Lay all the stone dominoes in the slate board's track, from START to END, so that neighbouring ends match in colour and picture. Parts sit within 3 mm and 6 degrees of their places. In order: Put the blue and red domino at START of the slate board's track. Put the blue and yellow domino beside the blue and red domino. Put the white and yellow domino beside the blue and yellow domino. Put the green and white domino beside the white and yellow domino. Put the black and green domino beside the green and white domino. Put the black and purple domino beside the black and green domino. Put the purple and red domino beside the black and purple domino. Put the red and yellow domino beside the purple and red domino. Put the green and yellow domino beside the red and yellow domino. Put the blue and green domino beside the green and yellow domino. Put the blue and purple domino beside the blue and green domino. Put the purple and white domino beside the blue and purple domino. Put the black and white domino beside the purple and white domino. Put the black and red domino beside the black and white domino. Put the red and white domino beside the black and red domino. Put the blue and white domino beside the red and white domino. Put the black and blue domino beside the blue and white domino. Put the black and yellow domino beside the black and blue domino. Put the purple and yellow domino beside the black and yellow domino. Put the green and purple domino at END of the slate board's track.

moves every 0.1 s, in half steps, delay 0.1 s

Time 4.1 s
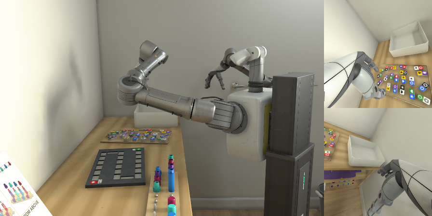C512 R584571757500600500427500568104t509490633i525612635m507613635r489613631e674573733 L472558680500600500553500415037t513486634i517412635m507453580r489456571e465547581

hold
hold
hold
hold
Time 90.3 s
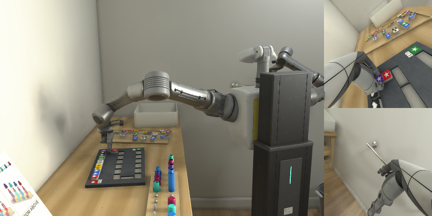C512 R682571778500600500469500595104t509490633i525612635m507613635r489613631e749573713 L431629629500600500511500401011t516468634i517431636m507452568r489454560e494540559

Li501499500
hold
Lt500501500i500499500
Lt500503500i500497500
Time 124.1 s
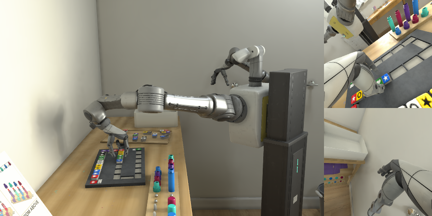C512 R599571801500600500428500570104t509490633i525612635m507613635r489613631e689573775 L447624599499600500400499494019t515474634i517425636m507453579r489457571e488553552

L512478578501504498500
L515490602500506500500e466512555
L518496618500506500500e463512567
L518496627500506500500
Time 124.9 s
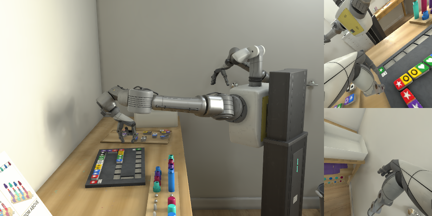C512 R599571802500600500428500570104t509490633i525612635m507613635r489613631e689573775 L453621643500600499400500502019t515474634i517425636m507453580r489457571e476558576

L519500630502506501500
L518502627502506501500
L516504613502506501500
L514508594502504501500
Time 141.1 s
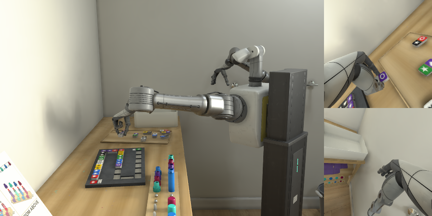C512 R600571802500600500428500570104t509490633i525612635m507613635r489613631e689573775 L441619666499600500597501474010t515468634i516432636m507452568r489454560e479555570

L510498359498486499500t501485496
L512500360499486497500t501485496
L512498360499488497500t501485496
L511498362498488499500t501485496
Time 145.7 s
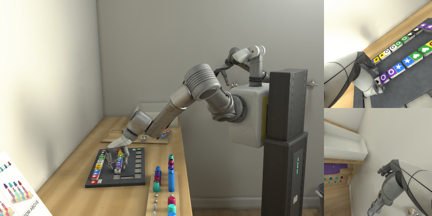C512 R600571801500600500428500570104t509490633i525612635m507613635r489613631e689573775 L448628570500600500600500506019t515474634i516424635m507453579r489456571e534533523

L500468513
L499466537502502501500
L495472568502504501500
L491486595500504500500
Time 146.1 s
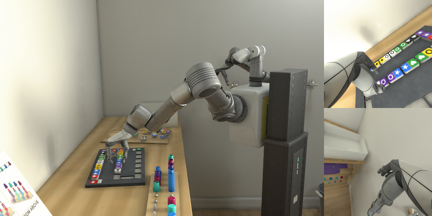C512 R600571801500600500428500570104t509490633i525612635m507613635r489613631e689573775 L448622575500600500600500505020t515474634i516424635m507453580r489456571e535532523

L492494617498506499500
L497498631500508500500
L504498636500508500500
L509498634502506501500
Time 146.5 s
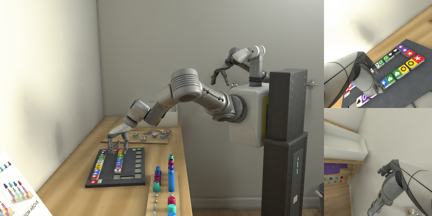C512 R599571802500600500428500570104t509490633i525612635m507613635r489613631e689573776 L446621599500600500600500501020t515474634i516424635m507453580r489456571e520536528

L513498634502506501500
L519498632500508500500
L524500630500508500500
L530500631500508500500e412540591
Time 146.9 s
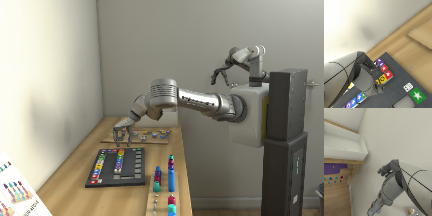C512 R600571802500600500428500570104t509490633i525612635m507613635r489613631e689573775 L449621627500600500600500496020t515474634i516424635m507453580r489456571e501545540

L535498630502506501500e418534606
L540496628501506503500
L548500626500508500500
L552500625500508500500
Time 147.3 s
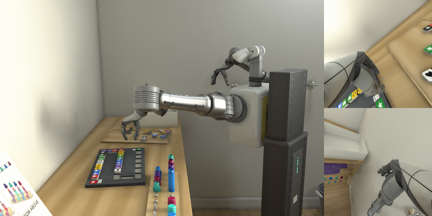C512 R600571802500600500428500570104t509490633i525612635m507613635r489613631e689573775 L456621654499600500600501491020t515474634i516424635m507453580r489456571e484553560

L554504617500506500500e453526621
L548506601502506501500e468520608
L541510578
L532512554500504500500
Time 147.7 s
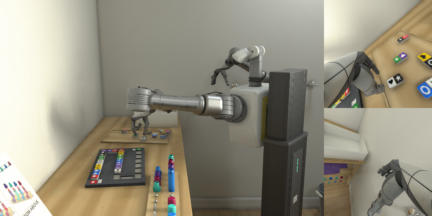C512 R600571802500600500428500570104t509490633i525612635m507613635r489613631e689573775 L467622678500600500599500487020t515474634i516424635m507453580r489456571e474558585

L521510532
hold
hold
hold
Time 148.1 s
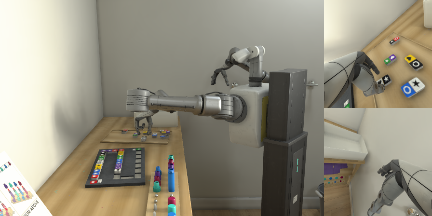C512 R600571802500600500428500570104t509490633i525612635m507613635r489613631e689573775 L470624684500600499599500486020t515474634i516424635m507453580r489456571e472561594

hold
L501510498
L501520498503500499500
L501524498
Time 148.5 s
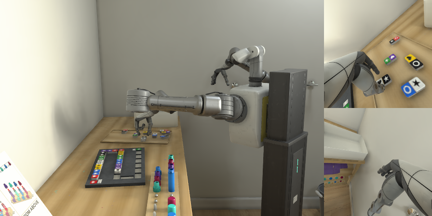C512 R600571802500600500428500570104t509490633i525612635m507613635r489613631e689573775 L470625684500600500599500485020t515474634i516424635m507453580r489456571e472561594

L500524496
L501520498
L501514498
hold
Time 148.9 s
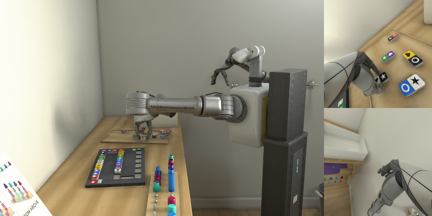C512 R600571802500600500428500570104t509490633i525612635m507613635r489613631e689573775 L470630684500600501599500485020t515474634i516424635m507453580r489456571e472564594

hold
hold
Lt501497500i500503500
Lt501495500i500505500
hold
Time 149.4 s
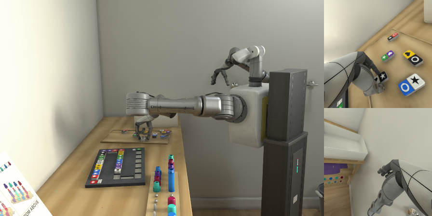C512 R600571802500600500428500570104t509490633i525612635m507613635r489613631e689573775 L470631684500600501599500485017t515472634i517425635m507453580r489456571e472565594

Lt501496500i500505500
Lt501497500i500505500
Lt500499500i500502500
Lt500495499i500505499m500500499r500500499
Lt501489497i502511497m500500497r500500497
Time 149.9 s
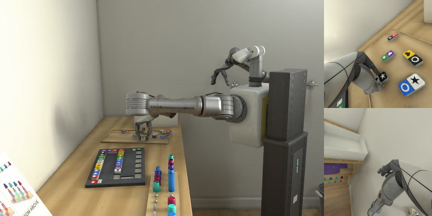C512 R600571802500600500428500570104t509490633i525612635m507613635r489613631e689573775 L470630684500600501599500485012t515469634i516430636m507453580r489456571e472565594

Lt501485495i502515495m500500496
Lt501485495r500500497
L501496498t501484496i502516495m500500497r500500497
L501492498t501484496m500500497r500500497
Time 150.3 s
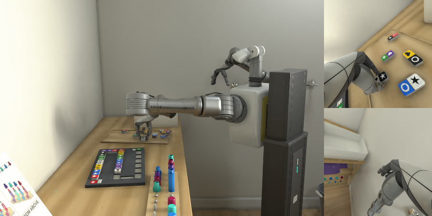C512 R600571802500600500428500570104t509490633i525612635m507613635r489613631e689573775 L470631684500600501599500485010t516468634i516431635m507453576r489456568e472565594

L501484498t501484496m500500497r500500497
L501476498t501484495m500500497r500499497
L498466486500508500500t501484495m500500497r500499497
L494452464500522500500t501484495m500500497r500499497e513462442
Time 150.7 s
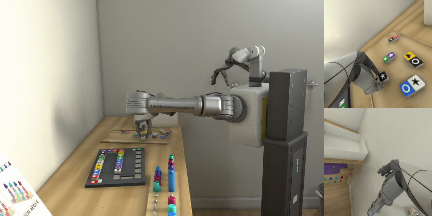C512 R600571802500600500428500570104t509490633i525612635m507613635r489613631e689573775 L470627684500600501599500485010t516468634i516431635m507453572r489455563e472564594

L491452439500538500500t501484495m500500497r500499498e525454397
L487468413500554500500t501485495m500499498r500499498
L484488396500566500500t501485495m500499498r500499499
L481496383500574500500t501485496
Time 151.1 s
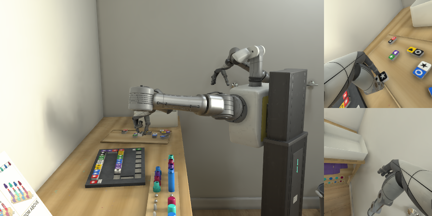C512 R600571802500600500428500570104t509490633i525612635m507613635r489613631e689573775 L468620670500600500590500456010t516468634i516431635m507452569r489454560e477556574

L482500382501576498500t501484496
L484500382501576498500t501484496
L483498389501572498500t501484495
L482498399500564500500t501484495
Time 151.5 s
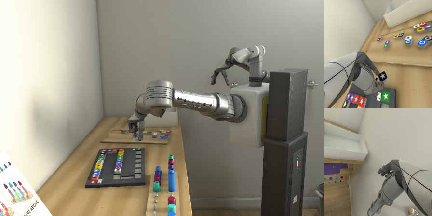C512 R600571801500600500428500570104t509490633i525612635m507613635r489613631e689573775 L464620646500600499555499416010t516468634i516431635m507452568r489454560e496547544

L482498410500558500500t501484495
L484498411501558498500t501485495
L486498410501560498500t501485495
L488498406501562498500t501485495
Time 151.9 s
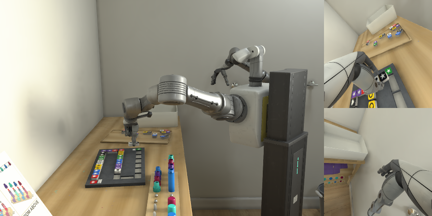C512 R600571802500600500428500570104t509490633i525612635m507613635r489613631e689573775 L461620629499600500520500402010t516468634i516431635m507452568r489454560e509541534

L485498398499568497500t501484496
L484498387499576497500t500485496
L482496382499580497500t500484496
L483498380499580497500t500484495
